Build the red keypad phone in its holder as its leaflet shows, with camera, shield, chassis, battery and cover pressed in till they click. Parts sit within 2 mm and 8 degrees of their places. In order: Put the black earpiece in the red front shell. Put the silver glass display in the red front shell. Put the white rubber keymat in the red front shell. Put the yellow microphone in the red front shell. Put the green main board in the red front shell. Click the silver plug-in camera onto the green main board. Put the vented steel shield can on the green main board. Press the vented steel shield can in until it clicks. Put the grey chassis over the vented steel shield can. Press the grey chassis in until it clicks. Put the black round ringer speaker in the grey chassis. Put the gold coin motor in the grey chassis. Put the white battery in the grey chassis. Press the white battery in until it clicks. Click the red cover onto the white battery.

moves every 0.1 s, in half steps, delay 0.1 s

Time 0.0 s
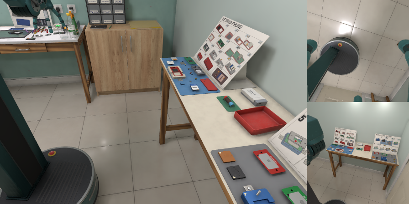C536 R353571522500600500600500495148t500416653i573542653m427542653e368533459

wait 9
R504500500500502500500
R533502500500510500500t500506500i495497500m505497500
R568506502498522499500t500512500i490494500m510494500
R605510500498534499500t500511500i490494500m510494500
R629510496498542499500t500509500i491495500m509495500
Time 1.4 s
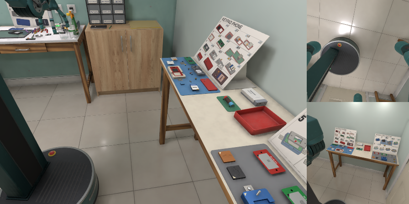C536 R362572523500600499599500485134t500425653i565538653m435538653e371534458

R639512487499546497500t500506500i491495500m509495500
R637512478499546497500t500505500i491495500m509495500
R633512469499544497500t500505500i491495500m509495500
R631510463497544496500t500507500i491495500m509495500
R630510456496546498500t500508500i491495500m509495500
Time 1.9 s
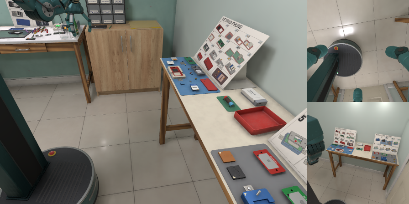C536 R394574518500600498587499451110t500434653i553531653m447531653e386536452

R627510448498546499500t500508500i490494500m510494500
R623512439499546497500t500508500i490494500m510494500
R619512433499544497500t500508500i490494495m510494495
R614510426498544499500t500508500i490494490m510494490
R610508420498546499500t500508500i490494486m510494486
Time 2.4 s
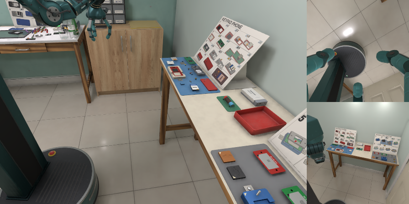C536 R429577502500600496557497418076t500447653i537521650m463521650e397537443

R604510413496546498500t500512494i490494488m510494488
R600510408497544496500t500512490i491495493m509495493
R594510403499544497500t500511487i491495497m509495497
R589510399498544499500t500511489i491495499m509495499
R581510393498546499500t500510493i490494500m510494500
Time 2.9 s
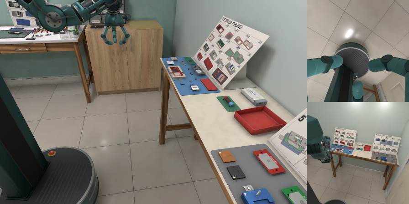C536 R455580479498600495520496402041t500465641i522513637m478513637e406539431

R575510387498546499500t500508497i495497500m505497500
R567510384498544499500t500506499i495497500m504497500
R562508381498544499500t500505500
R553510377498544499500t500504500i498499500
R546510373499544497500t500506500
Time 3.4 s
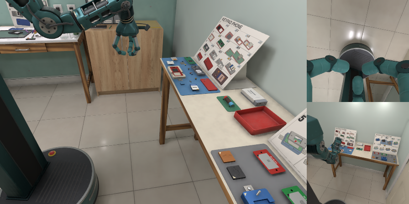C536 R471582452496600495484495401022t500475637i514508637m485508637e410541417

R538510372498544499500t500506500
R531508371498546499500t500506500
R523508369498546499500t500501499i498499498m503498498
R515508367498544499500t500504497i493496495m507496495
R506510368498544499500t500501500i501500500m499500500
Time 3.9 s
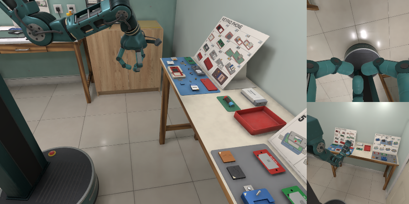C536 R481585416495600497443495418015t500483636i513507636m487507636e410542404

R499510369498544499500m498501502
R492508370499544497500
R486506369499544497500
R476508371498544499500
R469508372498544499500
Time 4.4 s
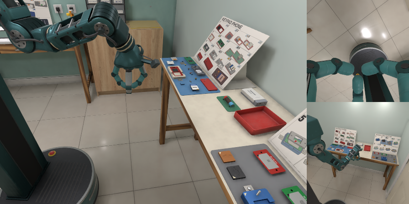C536 R479587385495600499418496443015t500484636i514508636m487508637e406544392

R461508374498544499500
R455508378498544499500
R447508381498544499500
R440508384498544499500
R434506388498542499500
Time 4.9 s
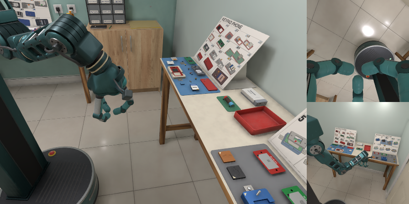C536 R467589350496600501401496484015t500484636i514508636m487508637e399545382

R428506392498542499500
R422506395498544499500
R415508401498544499500
R409508407496544498500
R404506414496542498500
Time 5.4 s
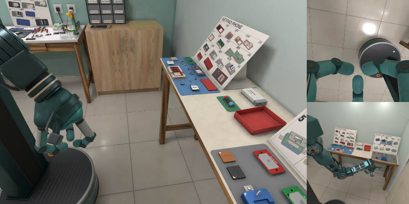C536 R447591323498600502403498522015t500484636i514508636m487508637e390546375

R400506418496542498500
R398506426498542499500
R407506439498536499500
R426502455497528501500
R459502475497516501500
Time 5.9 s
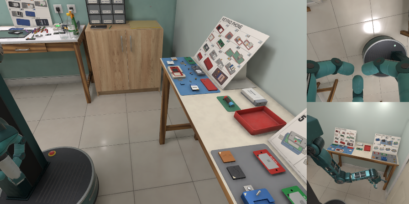C536 R422592304501600501416500555015t500484636i514508636m487508637e381548372

hold
hold
hold
hold
E498500
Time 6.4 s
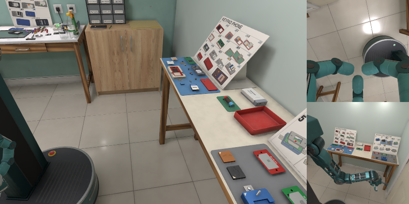C536 R419593302500600500419500559015t500484636i514508636m487508637e379548372

E484503
E458507
E423513
E390518
E365523
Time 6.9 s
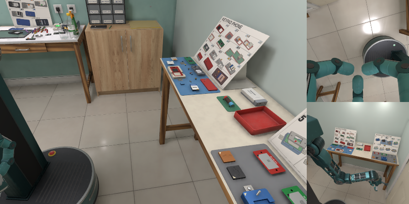C536 R419593302500600500419500558015t500484636i514508636m487508637e379548372

E351525
E349526
E360524
E383520
E416514
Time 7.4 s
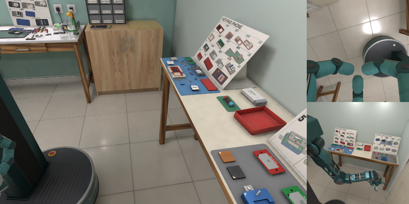C536 R419593302500600500419500558015t500484636i514508636m487508637e379548372

hold
hold
hold
hold
hold
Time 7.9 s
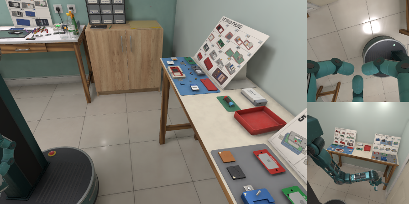C536 R419593302500600500419500558015t500484636i514508636m487508637e379548372

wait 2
B500500501
B500500506
B501500514
B502500523
R501500502 B502500532
B502500540
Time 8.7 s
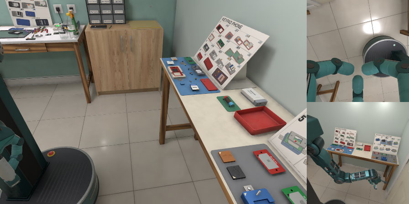C536 R424593306500600500416500555015t500484636i514508636m487508637e380548373

B503500547
B504500554
R501500502 B504500561
B505500567
B505500572
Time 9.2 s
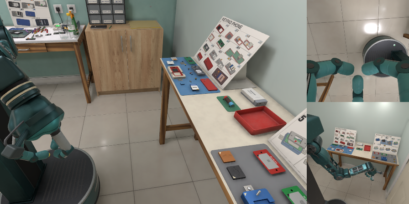C536 R443593322500600500408500538015t500484636i514508636m487508637e387548380

B505500577
R501500502 B505500581
B506500584
B506500586
B506500587
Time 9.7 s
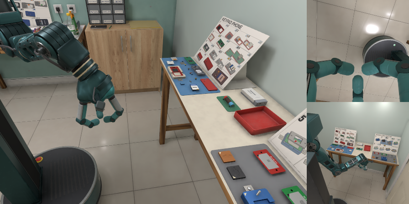C536 R464593353500600500401500511015t500484636i514508636m487508637e394548392

B506500589
B506500589
B506500588
B506500585
B506500582
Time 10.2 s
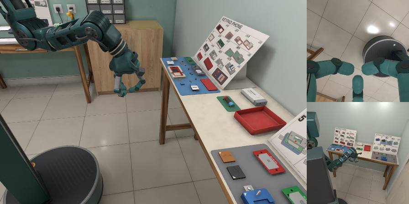C536 R477593392500600500402500480015t500484636i514508636m487508637e398548408

B506500579
B505500575
B505500569
B504500563
B504500557
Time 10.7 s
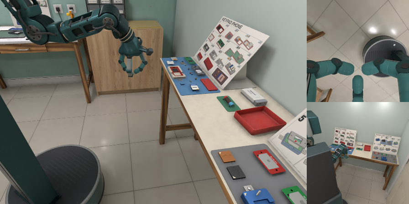C536 R478593425500600500410500456015t500484636i514508636m487508637e398548422

B503500550
R501498498 B503500542
B503500533
B502500525
R499500497 B501500517
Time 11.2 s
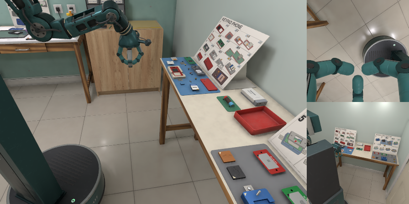C536 R474592447500600500419500442015t500484636i514508636m487508637e395548431

B501500509
R499500497 B503500500
B509500492
B518500484
B527499478
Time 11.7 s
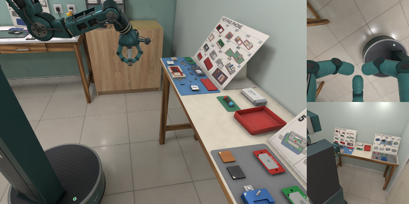C536 R474592450501600500420501440015t500484636i514508636m487508637e395548433

R504502505 B536499472
B544499467
B551498461
B556498454
B562497450
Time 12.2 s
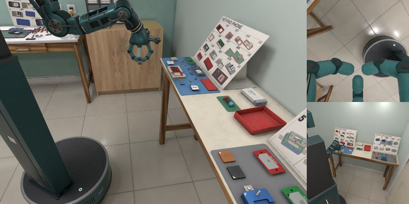C536 R487592455500600500413500451015t500484636i514508636m487508637e405548446

B567497446
R502502501 B570496442
B572496441
B574496440
B575496440
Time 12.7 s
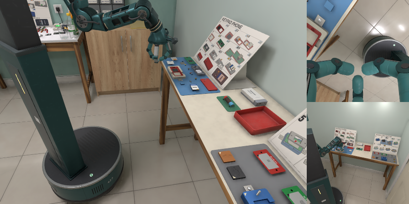C536 R509592460500600500405500469015t500484636i514508636m487508637e426548467

R500500498 B574496440
B572496441
B569496444
B565497447
B561497452
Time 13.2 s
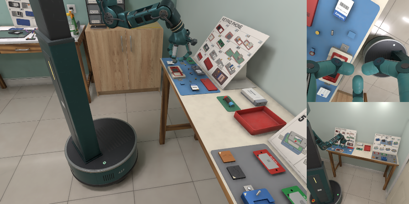C536 R530593460500600500401500488015t500484636i514508636m487508637e453548484

B555497456
B548498461
B540498469
B532499475
B523499481
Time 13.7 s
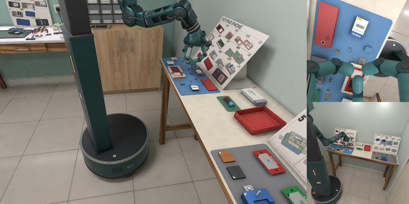C536 R547593458500600500400500503015t500484636i514508636m487508637e475548493

R498498500 B515499489
hold
hold
hold
hold
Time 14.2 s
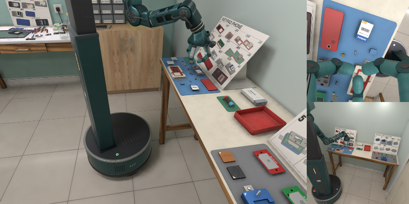C536 R552593457500600500400500506015t500484636i514508636m487508637e481548495

hold
hold
hold
hold
R498500500
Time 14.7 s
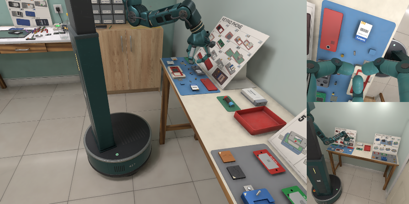C536 R551593457500600500400500507015t500484636i514508636m487508637e480548495

hold
hold
R500504500 B500500500
R500518500e500518500
R500534500e500536500
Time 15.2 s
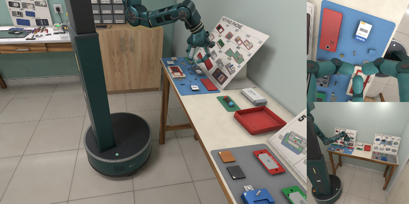C536 R551593457500600500400500507015t500484636i514508636m487508637e480548495

R500546500e500546500
R502548500e500544500
R500544500e500544500
R500530500e500538500
hold
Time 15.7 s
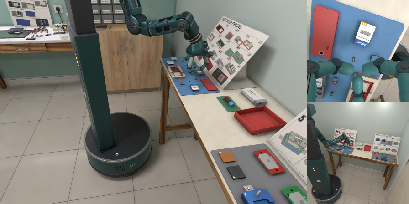C536 R551605457500600500400500507015t500484636i514508636m487508637e480558495

hold
hold
hold
hold
R500504516500510500500
R503512530500522500500
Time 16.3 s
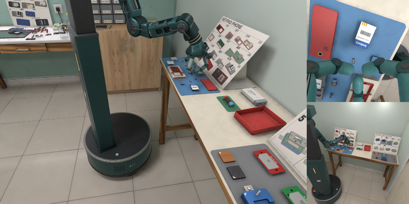C536 R551605457500600500400500507015t500484636i514508636m487508637e480561495

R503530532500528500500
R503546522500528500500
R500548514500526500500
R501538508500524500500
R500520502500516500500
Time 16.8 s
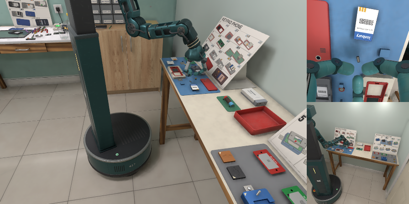C536 R552613463500600500404500528015t500484636i514508636m487508637e478562500

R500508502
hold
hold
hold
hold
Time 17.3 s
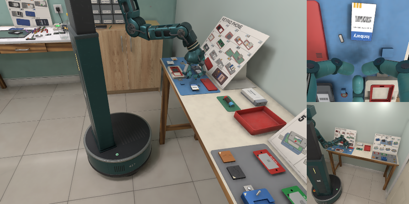C536 R552616463500600500406500535015t500484636i514508636m487508637e478563501

hold
R503494495498486498500
R507488491497472496500
R510486486497466496500
R514486484497464496500
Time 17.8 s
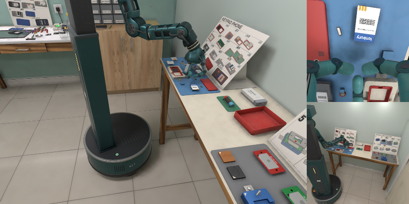C536 R553615462501600499403501526015t500484636i514508636m487508637e478562500

R515488481497464496500
R515492481497464496500
R515496479497464496500
R515500479497464496500
R517502479497466494500
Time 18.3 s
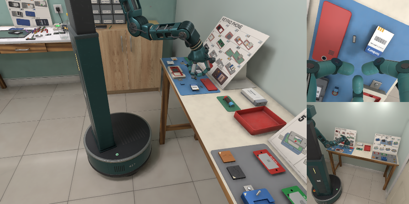C536 R556612458505600497400504494015t500484636i514508636m487508637e481560495

R515506481497464496500
R515508481497464496500
R514510484497464496500
R510512486497464496500
R508510489497468496500
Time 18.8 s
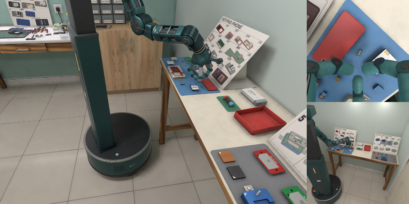C536 R560614453509600497406507466015t500484636i514508636m487508637e487556488

R505504493499480496500
R502500498500492498500
hold
hold
R508492497503514506500
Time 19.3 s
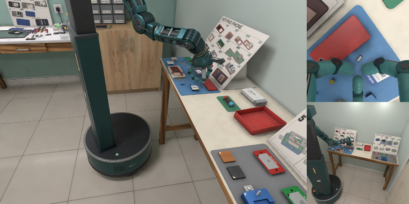C536 R562615451512599497415509449015t500484636i514508636m487508637e489554485

R515484494504526514500
R523488490504534516500
R523500490504532516500
R515504492504520510500
hold
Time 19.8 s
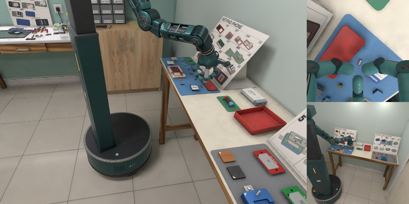C536 R566614449500600500405500470015t500484636i514508636m487508637e495550483

R500500500
hold
hold
hold
Ri490494502
hold
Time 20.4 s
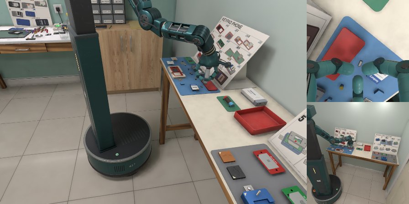C536 R566614449500600500404500471015t500484636i514508636m487508637e496549483

Ri490494502
Ri493496503
Ri497498504
Ri500500505
Ri504502507
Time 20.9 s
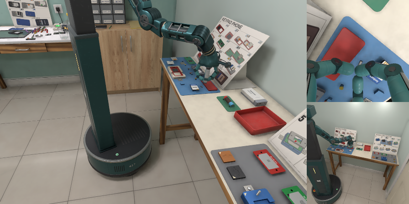C536 R566614449500600500404500470006t500484637i503501642m487508637e496549483

Ri505503507
Ri506503507
Ri504503505
hold
hold
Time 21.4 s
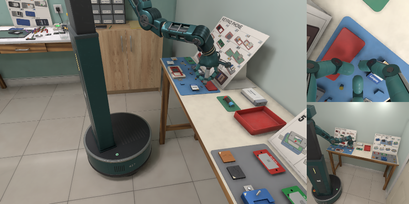C536 R566614449500600500404500470011t500484636i509505651m487508637e496549483

R500504500
R500510500
R500516502
R498520502
R500518500
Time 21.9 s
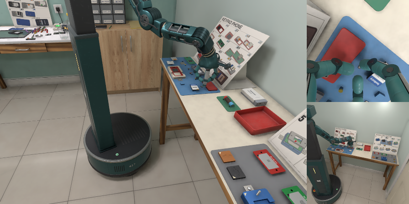C536 R566616449500600500404500470012t500484636i510506653m487508637e496549482

R500512500
R500506500
hold
R497502507i501500500
R494502511
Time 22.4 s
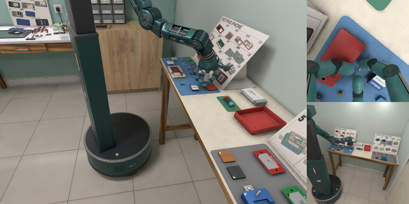C536 R566618449500600500404500470012t500484636i510506653m487508637e497548482

R492502515
R492502515i501501500
R492502515
R494502513
R494502513
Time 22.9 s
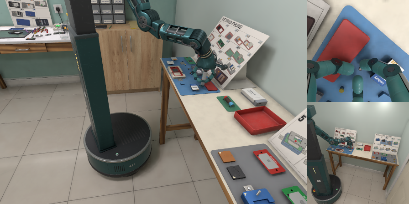C536 R564618453500600500404500470013t500484636i511506652m487508637e494551485

R494502513
R492502515i499500501
R492502515i499499501
R492502515i498499502
R494502515
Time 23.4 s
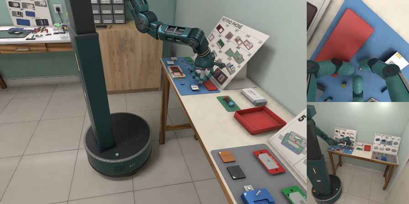C536 R563618456500600500404500471012t500484636i510506653m487508637e492554488

hold
Ri500500499
R498500502i501501498
R498494500i503501497
R502482498500502500500
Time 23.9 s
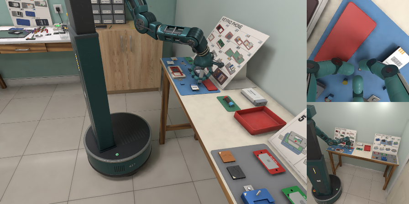C536 R562618457500600500404500470011t500484637i509505653m487508637e490555489

R500476498i501501500
R500482500i500500501
hold
Ri499499501
hold
R500500500500498500500t500502500i500500492m501500500
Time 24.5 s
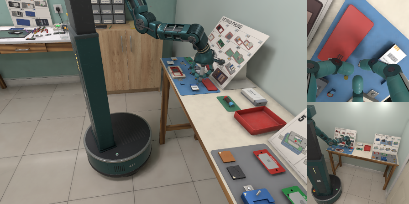C536 R562614457500600500404500471013t500484636i511506652m487508637e490555489

R500500500500486500500t500501500i503502484m499500500
R498500500500472500500t500499500
R498498500500466500500t500499500
R496500501500466500500
R496500501500466500500
